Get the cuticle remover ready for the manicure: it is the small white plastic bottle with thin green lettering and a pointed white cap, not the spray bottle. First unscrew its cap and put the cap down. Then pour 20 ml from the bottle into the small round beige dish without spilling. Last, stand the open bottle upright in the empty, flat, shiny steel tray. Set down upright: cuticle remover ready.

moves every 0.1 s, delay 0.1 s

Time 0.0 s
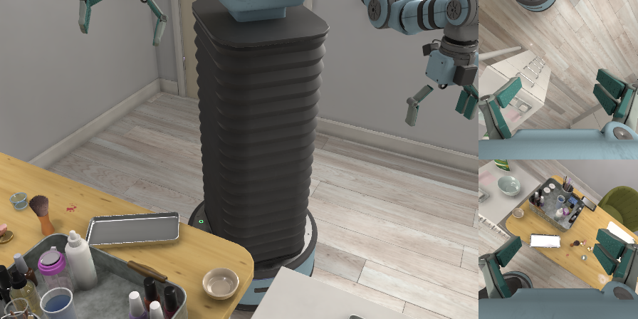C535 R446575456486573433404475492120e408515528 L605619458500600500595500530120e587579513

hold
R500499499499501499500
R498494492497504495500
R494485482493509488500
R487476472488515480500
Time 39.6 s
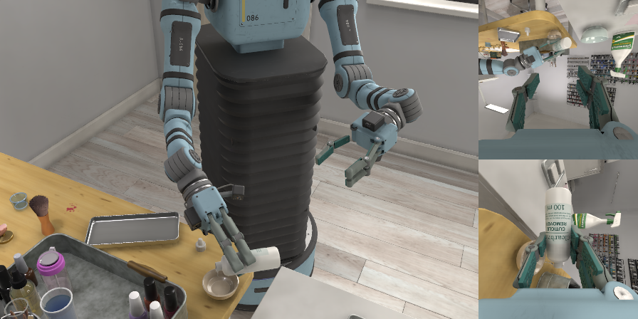C535 R502661396551541424511409459037e463634499 L551636439427526437565500424068e577633531

hold
hold
hold
hold
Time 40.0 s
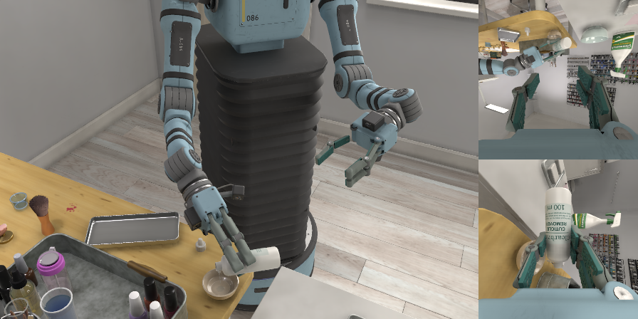C535 R502661396551541424511409459037e463634499 L551636439427526437565500424068e577633531

hold
hold
hold
hold
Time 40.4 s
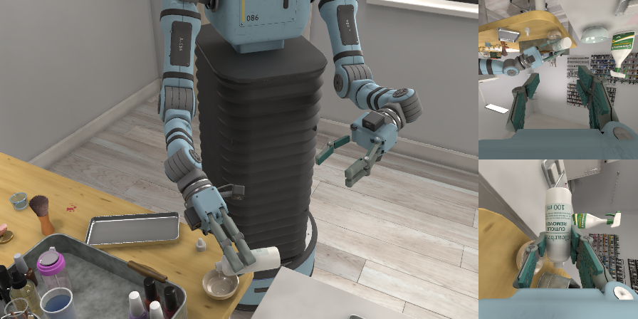C535 R502661396551541424511409459037e463634499 L551636439427526437565500424068e577633531

R500500500499500501500
R500499501498500508500
R501499501497500516500
R500498500496500519500
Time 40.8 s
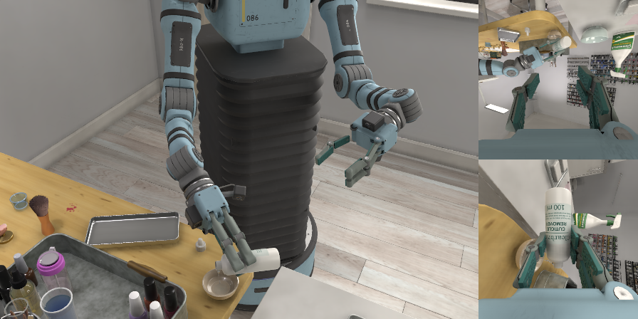C535 R502661397547543423518410461037e463635500 L551636439427526437565500424068e577633531

R500497500496500519500
R500497500496500518500
R499497499496500516500
R498498500497500515500
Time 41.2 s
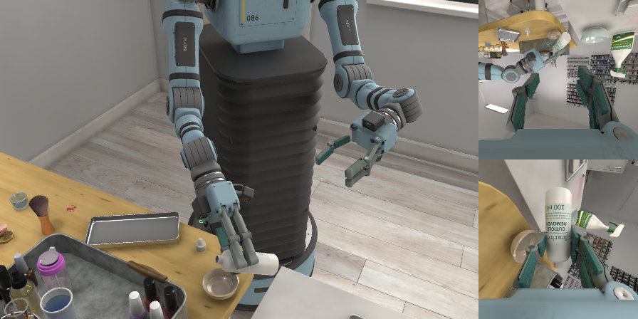C535 R502660396535550421543416466037e468635501 L551636439427526437565500424068e577633531

R499499500497500513500
R499499500497501511500
R499499500498501508500
R499499500499500505500
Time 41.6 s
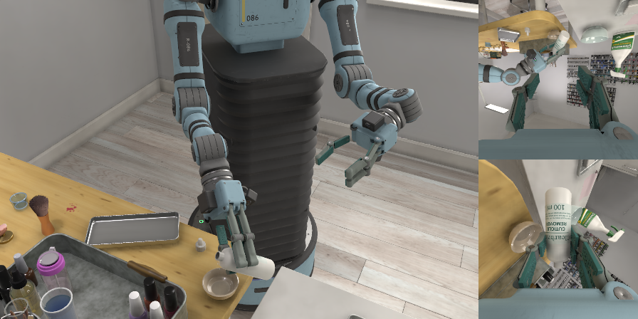C535 R501659396525552418558424470037e471635501 L551636439427526437565500424068e577633531

hold
hold
hold
hold
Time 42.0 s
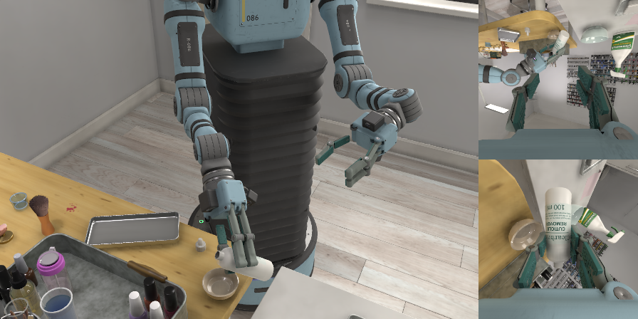C535 R501659396523552418560426470037e472635501 L551636439427526437565500424068e577633531

hold
hold
hold
hold
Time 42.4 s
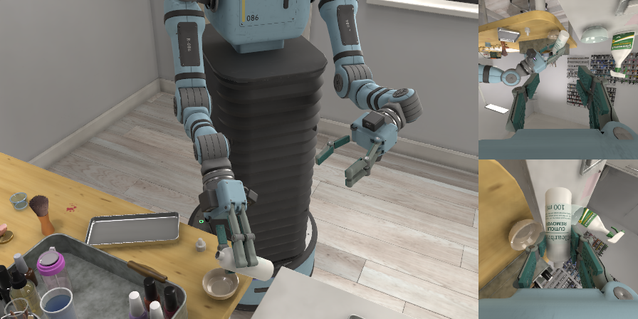C535 R501659396523552418560426470037e472635501 L551636439427526437565500424068e577633531

hold
hold
hold
hold
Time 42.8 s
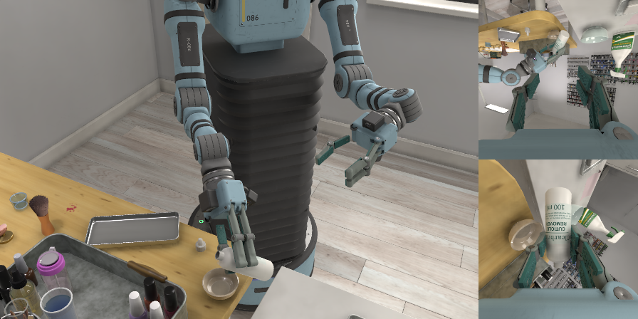C535 R501659396523552418560426470037e472635501 L551636439427526437565500424068e577633531

hold
hold
hold
hold
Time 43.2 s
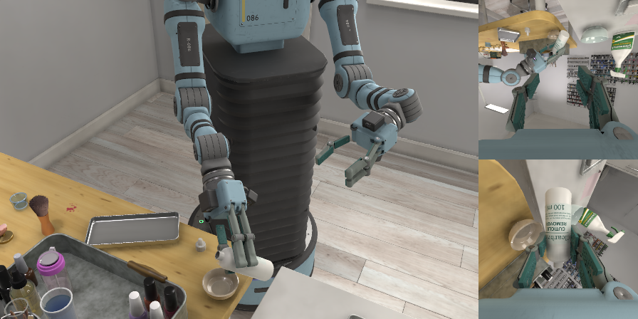C535 R501659396523552418560426470037e472635501 L551636439427526437565500424068e577633531

hold
hold
hold
hold
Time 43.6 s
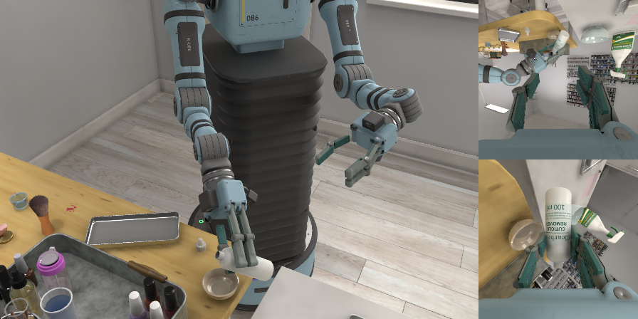C535 R501659396523552418560426470037e472635501 L551636439427526437565500424068e577633531

hold
hold
hold
hold
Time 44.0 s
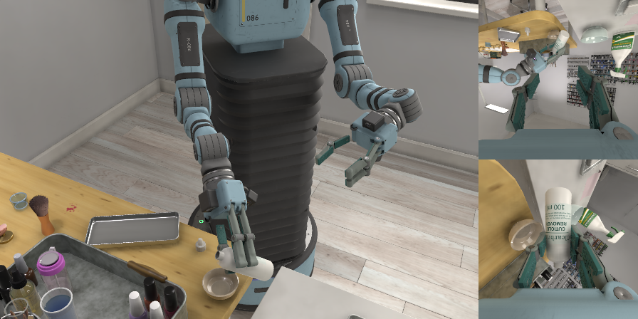C535 R501659396523552418560426470037e472635501 L551636439427526437565500424068e577633531

hold
hold
hold
hold
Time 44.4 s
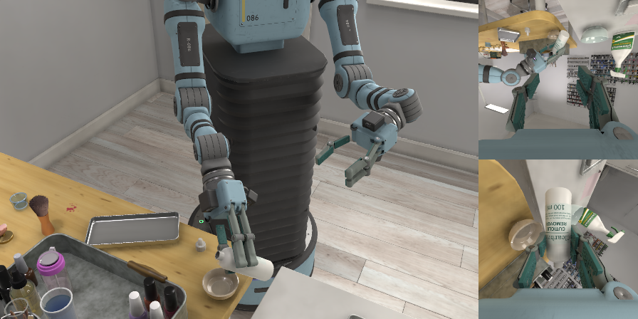C535 R501659396523552418560426470037e472635501 L551636439427526437565500424068e577633531

hold
hold
hold
hold
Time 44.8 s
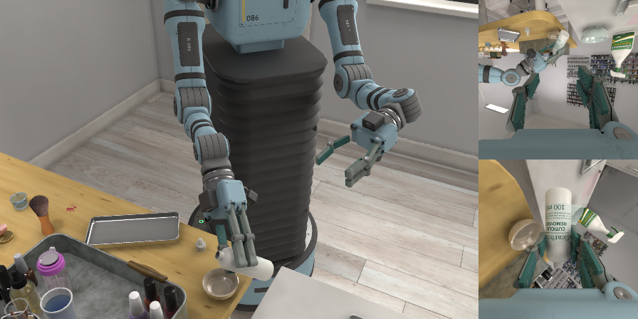C535 R501659396523552418560426470037e472635501 L551636439427526437565500424068e577633531

hold
hold
hold
hold
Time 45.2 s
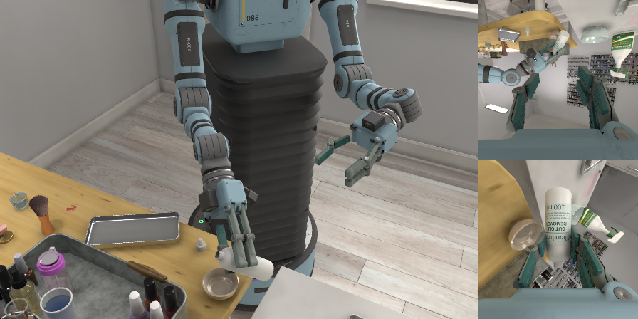C535 R501659396523552418560426470037e472635501 L551636439427526437565500424068e577633531

hold
hold
hold
hold
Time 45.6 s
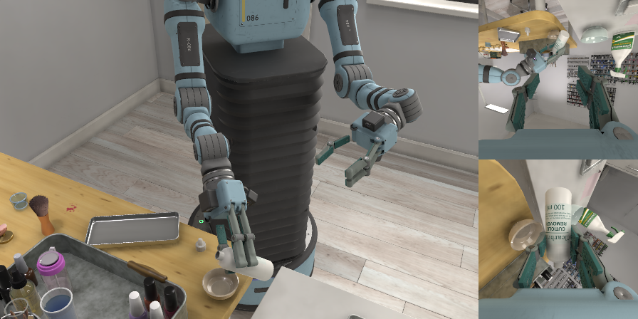C535 R501659396523552418560426470037e472635501 L551636439427526437565500424068e577633531

hold
hold
hold
hold
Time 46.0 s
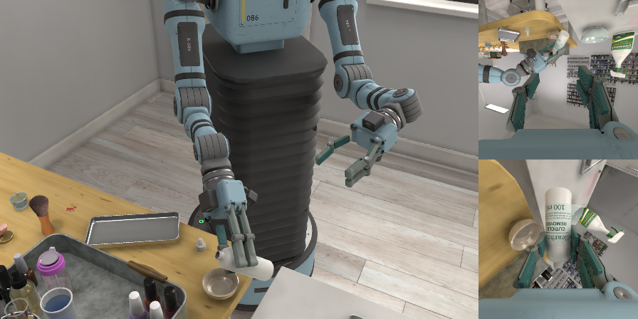C535 R501659396523552418560426470037e472635501 L551636439427526437565500424068e577633531

R501500501502500492500
R502500501503500485500
R502501501503500483500
R501501501504500483500
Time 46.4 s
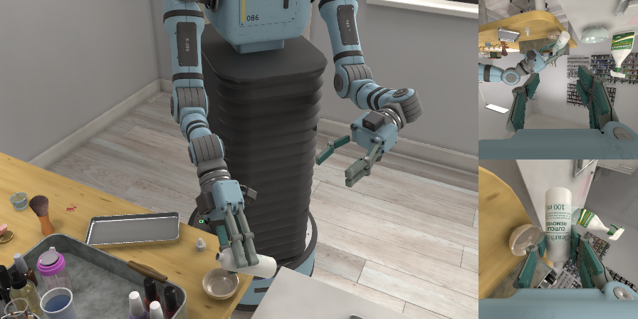C535 R502659396530551419549419468037e470635501 L551636439427526437565500424068e577633531

R501502501504500484500
R501502500503499485500
R500501500503500486500
R499500500503500486500
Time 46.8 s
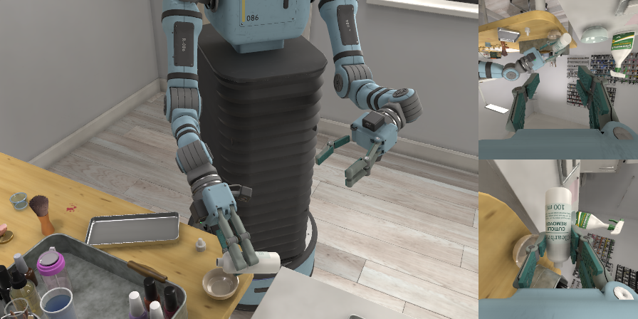C535 R502660396542546422529412463037e466635500 L551636439427526437565500424068e577633531

R499500501502500488500
R499500501502500489500
R500500500502500491500
R500500500501500493500
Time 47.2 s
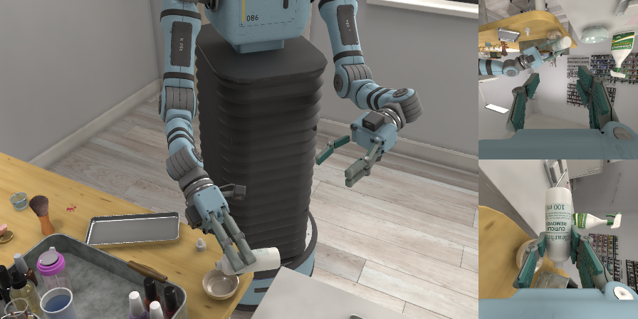C535 R502661397550541424512409459037e463635500 L551636439427526437565500424068e577633531

hold
hold
hold
R500499500
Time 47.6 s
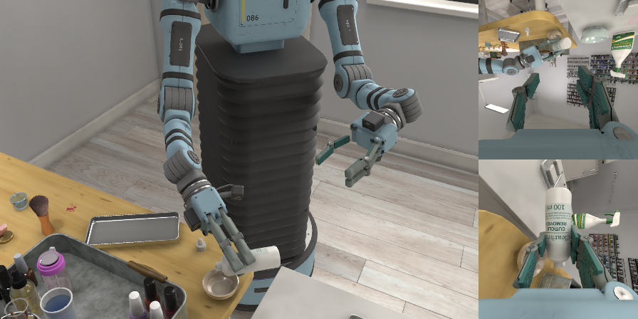C535 R502661397552539424508409459037e462634500 L551636439427526437565500424068e577633531

hold
hold
hold
R500500500501500498500
